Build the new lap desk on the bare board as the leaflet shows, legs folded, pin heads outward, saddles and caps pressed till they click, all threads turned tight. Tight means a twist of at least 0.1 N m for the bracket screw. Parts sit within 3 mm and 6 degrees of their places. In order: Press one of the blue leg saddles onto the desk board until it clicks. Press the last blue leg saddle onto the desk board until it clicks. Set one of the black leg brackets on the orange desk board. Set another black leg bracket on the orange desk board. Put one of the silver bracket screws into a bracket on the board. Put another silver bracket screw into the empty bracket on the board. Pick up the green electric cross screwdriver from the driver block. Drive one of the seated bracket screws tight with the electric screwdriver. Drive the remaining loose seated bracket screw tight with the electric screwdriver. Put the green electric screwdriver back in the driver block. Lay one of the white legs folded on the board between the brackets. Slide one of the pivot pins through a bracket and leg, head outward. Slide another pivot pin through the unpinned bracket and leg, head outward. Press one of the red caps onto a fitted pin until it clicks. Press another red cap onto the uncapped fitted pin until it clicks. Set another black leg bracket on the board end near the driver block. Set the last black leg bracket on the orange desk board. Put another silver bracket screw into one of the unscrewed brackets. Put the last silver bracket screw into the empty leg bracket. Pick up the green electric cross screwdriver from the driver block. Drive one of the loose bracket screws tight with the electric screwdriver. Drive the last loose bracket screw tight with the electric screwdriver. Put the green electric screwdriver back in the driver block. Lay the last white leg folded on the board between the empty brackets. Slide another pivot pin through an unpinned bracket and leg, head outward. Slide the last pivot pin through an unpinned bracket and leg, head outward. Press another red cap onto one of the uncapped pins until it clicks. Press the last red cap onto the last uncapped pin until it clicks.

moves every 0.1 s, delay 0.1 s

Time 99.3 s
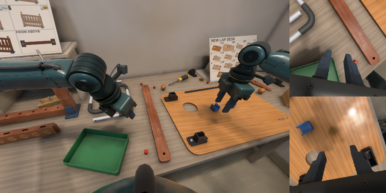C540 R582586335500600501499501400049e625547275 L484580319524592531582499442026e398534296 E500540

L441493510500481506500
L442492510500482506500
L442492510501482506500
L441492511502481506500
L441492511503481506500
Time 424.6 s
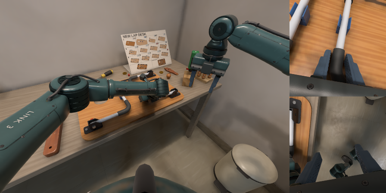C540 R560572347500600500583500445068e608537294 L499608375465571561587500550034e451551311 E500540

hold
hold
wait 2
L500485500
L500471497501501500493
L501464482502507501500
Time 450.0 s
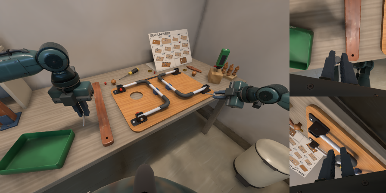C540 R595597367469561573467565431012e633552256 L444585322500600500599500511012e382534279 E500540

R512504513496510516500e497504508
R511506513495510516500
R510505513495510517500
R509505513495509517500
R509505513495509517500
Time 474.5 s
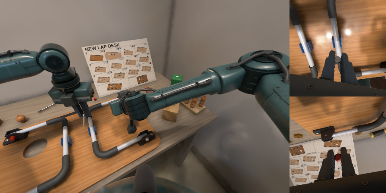C540 R474587343459557571413500450014e568535311 L444586322500600500599500511012e382535279 E500540

L508504547505490502500
L511506558507487503500
L511507558509486503500e529498529
L512509558510486503500e531499528
L512510559510485503500e533502527
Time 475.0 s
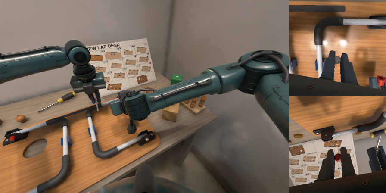C540 R474587343459557571413500450014e568535311 L449588346495599511595501530012e391535290 E500540

L513513557510486503500e536503526
L513514552509487503500
L509509534507492502500
hold
hold
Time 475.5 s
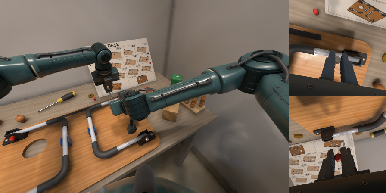C540 R474587343459557571413500450014e568535311 L454593369487597523587500549012e408536302 E500540

hold
L500511498500500500508
L499521496
L498521499
L497512503
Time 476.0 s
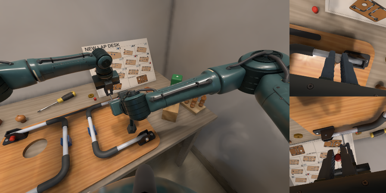C540 R474587343459557571413500450014e568535311 L454599368487596523587500549013e408538302 E500540

L497506505
L497504505
L497503506
L497503506
L498503505
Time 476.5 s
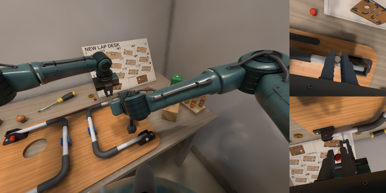C540 R474587343459557571413500450014e568535311 L452602371488597523587500549013e408540303 E500540

L498504505
L497505505
L497506504
L498506504
L498506504
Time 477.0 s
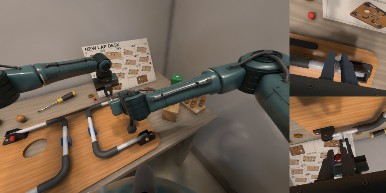C540 R474587343459557571413500450014e568535311 L451604373488597523587500549013e409542303 E500540

L498506503
L498505502
L499504501
hold
hold
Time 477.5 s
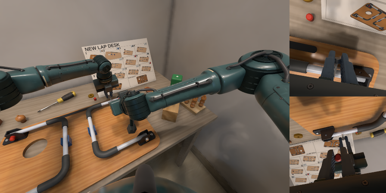C540 R474587343459557571413500450014e568535311 L450606374488597523587500549013e410543304 E500540

hold
L499498502500499500490
L499497506
L503498515500500500500
L509501523
L513504524
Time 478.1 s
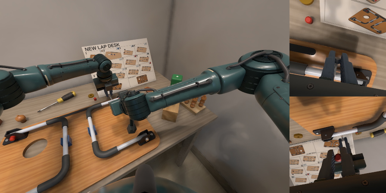C540 R474587343459557571413500450014e568535311 L451606377487597523587500549012e412543305 E500540

L515506520
L517507516
L517508512
L511505506
L504501502
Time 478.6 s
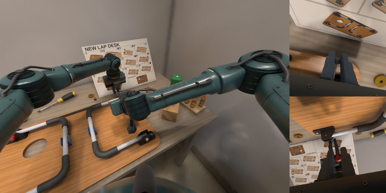C540 R474587343459557571413500450014e568535311 L458609387487597522587500549012e428547310 E500540

hold
hold
L501500499
L501500498500499500500
L501500496
L502500495
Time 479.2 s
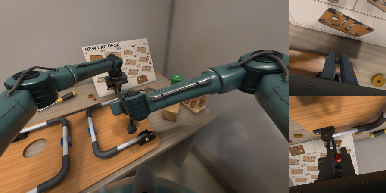C540 R474587343459557571413500450014e568535311 L460609387487596523587500549012e429547310 E500540

L503500494e496494499
L503500494e496494499
L502500496e498497500
Le499501500
L501500499
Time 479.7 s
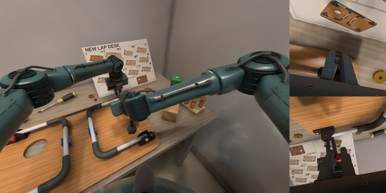C540 R474587343459557571413500450014e568535311 L461610385487596523587500550012e427546310 E500540

hold
hold
L503500496
L505500492
L507501489
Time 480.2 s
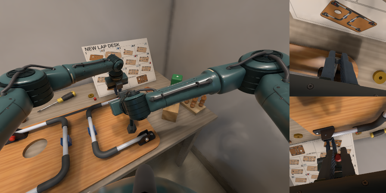C540 R474586343459557571413500450014e568535311 L461609384487596523587500550012e426545309 E500540

L506501488
L505501489
L504501489
L502501492
hold
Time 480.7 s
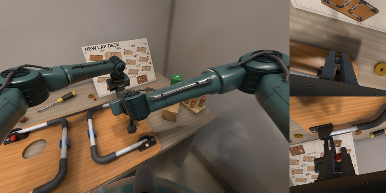C540 R474586343459557571413500450014e568535311 L464609380487596524587499550012e424545309 E500540

hold
L499501499498501501500
L499501500498502501500
L499501501
hold
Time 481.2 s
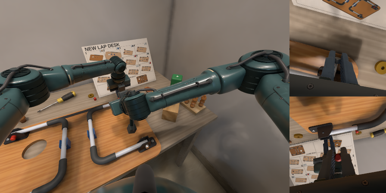C540 R474586343459557571413500450014e568535311 L465609379487597522587500549012e424545309 E500540

hold
L500500497
L502500493
L504501490
L506501488
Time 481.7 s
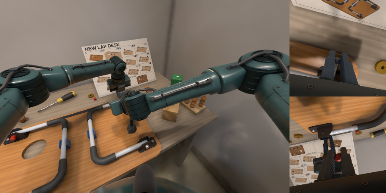C540 R474587343459557571413500450014e568535311 L465609379487596523587500549012e424545309 E500540

L505501489
L504501489
L504501489
L504501489
L502501492
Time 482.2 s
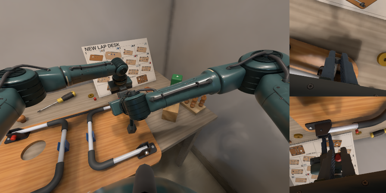C540 R474586343459557571413500450014e568535311 L468609374487597523587500549012e422544308 E500540

hold
hold
L499501498
L499501499
L498500500
hold
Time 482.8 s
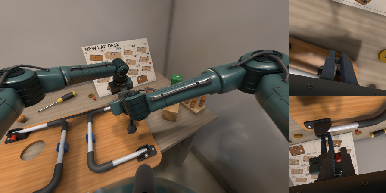C540 R474586343459557571413500450014e568535311 L468609373487597523587500549012e422544308 E500540

hold
L500500496
L502500492
L504501489
L505501488
L505501488
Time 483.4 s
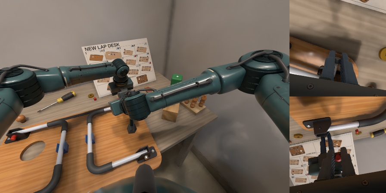C540 R474586343459557571413500450014e568535311 L469609371487596523587500549012e421544308 E500540

L504501489
L504501489
L504501489
L503501492
hold
